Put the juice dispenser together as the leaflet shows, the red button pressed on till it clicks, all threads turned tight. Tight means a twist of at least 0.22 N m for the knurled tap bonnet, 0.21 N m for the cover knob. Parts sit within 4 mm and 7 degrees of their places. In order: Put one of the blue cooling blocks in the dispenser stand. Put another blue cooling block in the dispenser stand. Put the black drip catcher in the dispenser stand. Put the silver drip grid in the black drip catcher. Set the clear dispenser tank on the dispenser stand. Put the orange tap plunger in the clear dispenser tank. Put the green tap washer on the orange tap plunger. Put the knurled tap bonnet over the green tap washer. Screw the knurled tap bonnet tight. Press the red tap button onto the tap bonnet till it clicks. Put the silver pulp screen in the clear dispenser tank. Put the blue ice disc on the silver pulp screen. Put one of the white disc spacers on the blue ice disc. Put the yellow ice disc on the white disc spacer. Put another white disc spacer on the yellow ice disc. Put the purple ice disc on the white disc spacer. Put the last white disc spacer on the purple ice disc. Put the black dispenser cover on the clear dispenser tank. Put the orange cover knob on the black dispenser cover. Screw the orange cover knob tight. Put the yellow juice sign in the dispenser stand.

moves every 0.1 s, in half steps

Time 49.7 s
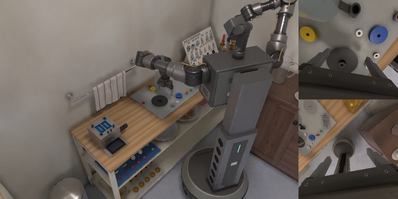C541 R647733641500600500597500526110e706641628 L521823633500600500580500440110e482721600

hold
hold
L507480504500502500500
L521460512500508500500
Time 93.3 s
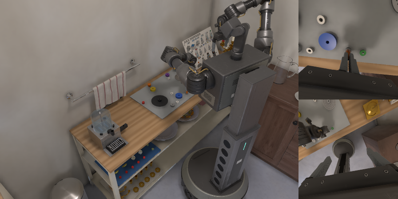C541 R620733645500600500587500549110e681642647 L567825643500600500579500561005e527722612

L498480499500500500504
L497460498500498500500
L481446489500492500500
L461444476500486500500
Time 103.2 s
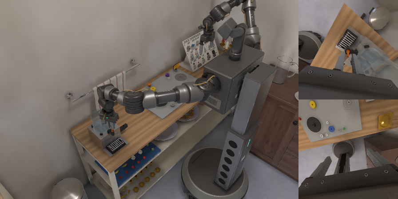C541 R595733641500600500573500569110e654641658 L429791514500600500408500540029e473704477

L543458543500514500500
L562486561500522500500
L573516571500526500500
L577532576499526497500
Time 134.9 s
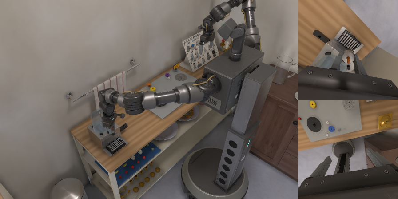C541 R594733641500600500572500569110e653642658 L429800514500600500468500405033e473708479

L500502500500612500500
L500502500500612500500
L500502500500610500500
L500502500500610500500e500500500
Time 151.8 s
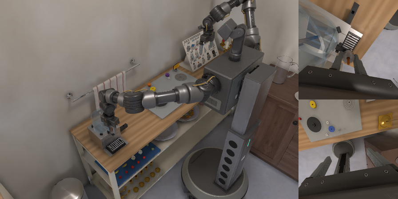C541 R594733641500600500572500569110e654642658 L429800514500600500585500447033e472707479

L500500500500500500510
hold
hold
hold
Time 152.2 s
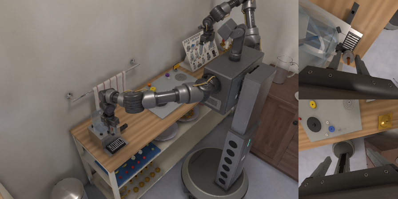C541 R594733641500600500572500569110e654642658 L429800514500600500585500447043e472707479

L500500500500494500500
L500498500500458500500
L500498500500420500500
L500500500500400500500
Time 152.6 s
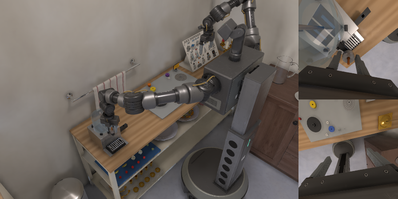C541 R594733641500600500572500569110e654642658 L429800514500600500599500483043e472708479

L500500500500396500500
L500500500500396500500
L501500498500396500500e501504498
L501500498499396502500
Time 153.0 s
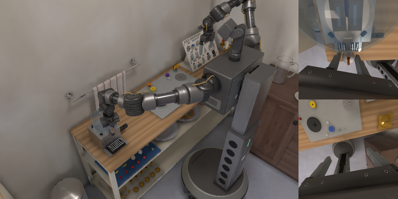C541 R594733641500600500572500569110e654642658 L429800514501600500583500556043e472710479

L502498501499394502500
L502500501500396500500
L500500500500396500500
L500500500500396500500
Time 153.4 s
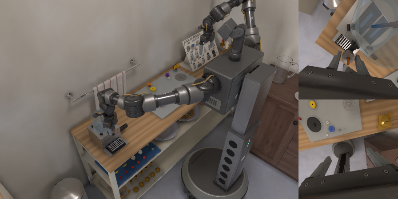C541 R594733641500600500572500569110e653642658 L429800514500600500521500598043e473712478

L500500500500396500500
L500500500500396500500e500494500
L500500500500396500500
L501498503500396500500
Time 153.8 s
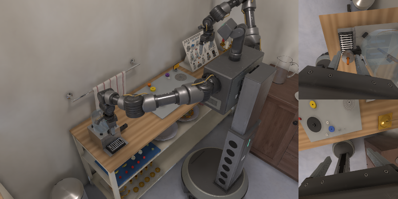C541 R594733641500600500572500569110e653642658 L429800514500600500448500586043e473712478

L501500498500396500500e499502497
Re501500498 L500500500500396500500e499494502
L500500500500396500500
L500500500498394499500
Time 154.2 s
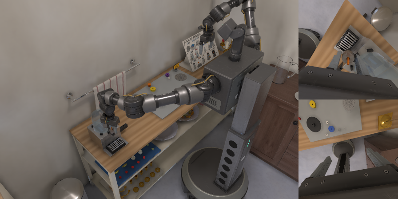C541 R594733641500600500572500569110e653642658 L429801514500600500403500526043e473713478

Re499498497 L500496500500394500500e499496502
L500500500500396500500
L502500501500404500500
L501500498498438499500
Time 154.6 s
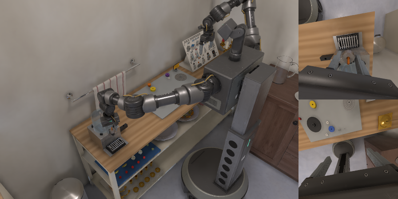C541 R594733641500600500572500569110e654642658 L429800514500600500410500457043e473713478

L500500500500476500500
hold
L501500498500500500460
L501498498500500500460
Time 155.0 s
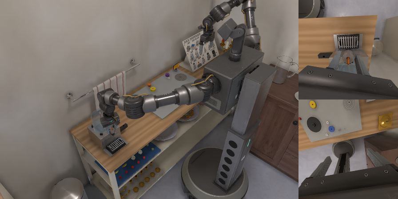C541 R594733641500600500572500569110e654642658 L429800514500600500412500452043e473713477

L500500500500500500460
hold
hold
hold
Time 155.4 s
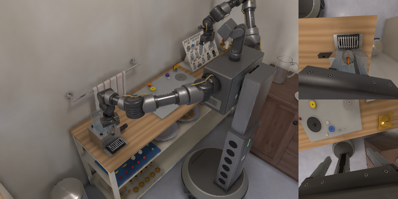C541 R594733641500600500572500569110e654642658 L429801514500600500412500452033e473713478

L502498501500502500466
hold
L500498500500502500500
L500500500500514500500
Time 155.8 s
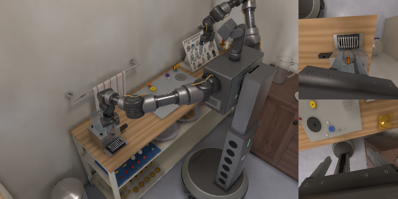C541 R594733641500600500572500569110e654642658 L429801514500600500411500454033e473713478

L500500500500534500500
L502500501500566500500e499486502
L500500500500592500500
L500500500500604500500
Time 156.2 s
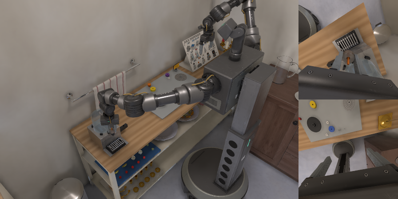C541 R594733641500600500572500569110e653642658 L429801514500600500400500505033e473711478

L500500500500606500500
L500500500500608500500
L500500500500606500500
L500500500500606500500
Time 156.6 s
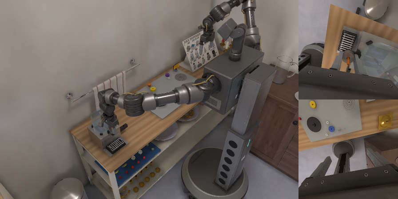C541 R594733641500600500572500569110e653642658 L429801514500600500432500573033e472710478

L502500501500608500500e500486500
L502500501500608500500
L500500500500606500500
L500498500500606500500
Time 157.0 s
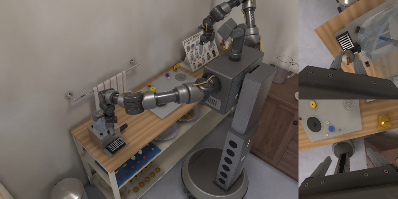C541 R594733641500600500572500569110e653642658 L429801514500600500504500600033e472708479

L500498500500606500500
L500498500500606500500
L500498500500608500500e500504500
L502498501500606500500
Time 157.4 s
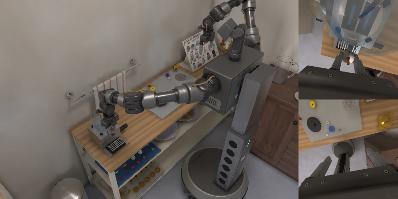C541 R594733641500600500572500569110e654642658 L429801514500600500573500568033e472708479

L500498500500606500500
L500498500500606500500e500500500
L503498502501602498500
L503498502500568500500
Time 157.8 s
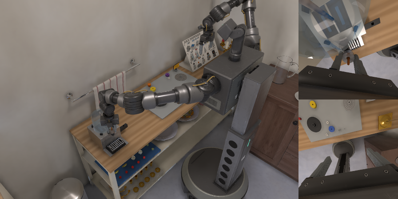C541 R594733641500600500572500569110e654642657 L428801514500600500600500503033e472708479

L502498501500526500500
hold
hold
L503500502500502500511
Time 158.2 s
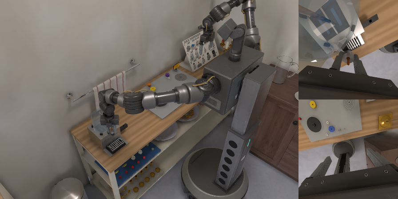C541 R594733641500600500572500569110e654642657 L428801514500600500600500499033e472707479

hold
hold
hold
L500496500
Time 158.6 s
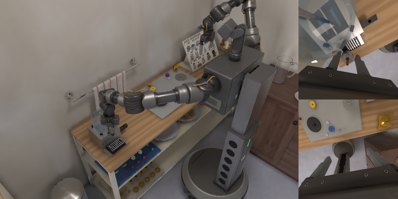C541 R594733641500600500572500569110e654642657 L429801515500600500600500498044e472707479

L501474498
L500446500
L502418501
L506400509500502500500
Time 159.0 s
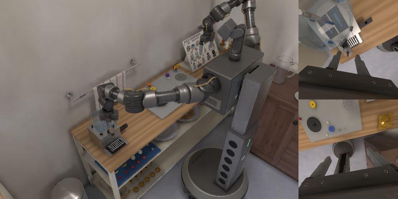C541 R594733641500600500572500569110e654642657 L429788515500600500600500498044e473703477

L517408533500506500500
L528432562498510499495e498460528
L536480582498512499500e492472545
L540520594498514499500
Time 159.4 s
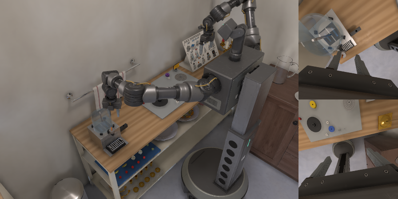C541 R595733641500600500572500569110e654642657 L435778528500600500600500490039e473696482

L543546594499514497500
L543552594501516498500
L542554591503516499500
L544554592502514501500
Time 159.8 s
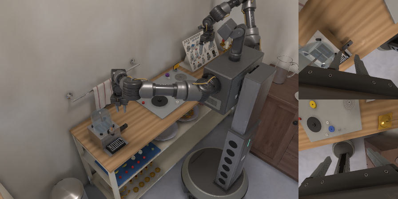C541 R594733641500600500572500569110e654642657 L444789548500600500598500479039e470699495

L543554594500514500500
L541552593500514500500
L541552593503514499500
L542552591503516499500e504524584
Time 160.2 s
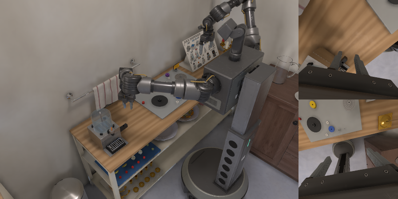C541 R594733641500600500572500569110e654642657 L453800568500600500595500469039e469704513

L542552588500516500500
L542552591500514500500
L543554594502514501500
L543554594502514501500
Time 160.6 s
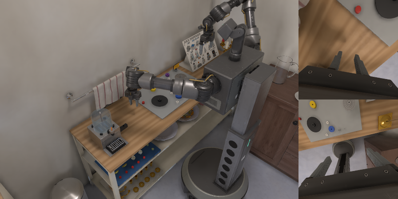C541 R594733641500600500572500569110e654642657 L462811587500600500591500459039e472711533

L542552591500514500500
L542552591500516500500
L539550586502514501500
L538548583502514501500
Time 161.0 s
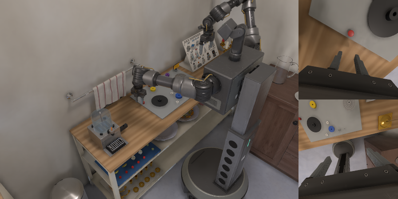C541 R594733641500600500572500569110e654642657 L471822606500600500586500450039e480720553

L532540570502512501500
L525530556500510500500
L516522540500506500500
L509514526502504501500
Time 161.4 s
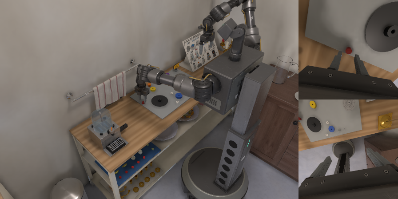C541 R594733641500600500572500569110e654642657 L476829617500600499583499444039e490727566

L505506511
hold
L500500500
L500500500
hold
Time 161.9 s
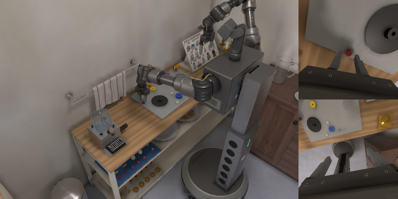C541 R594733641500600500572500569110e654642658 L476829618500600500583500444039e491728567

hold
hold
L501516498
L503532499
L503532499
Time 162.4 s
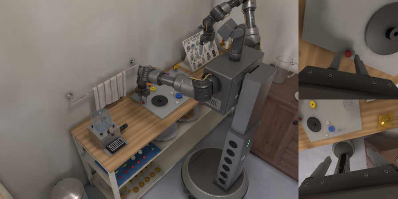C541 R594733641500600500572500569110e654642658 L476831618500600500583500444039e492730567

L500522500
hold
L500504500
L500500500
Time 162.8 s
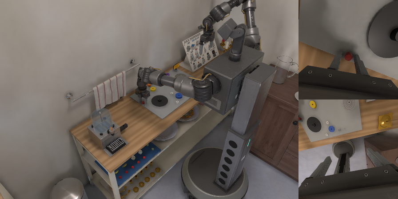C541 R594733641500600500572500569110e654642658 L476835618500600500583500444039e493732568

L500500500500500500462
hold
hold
hold
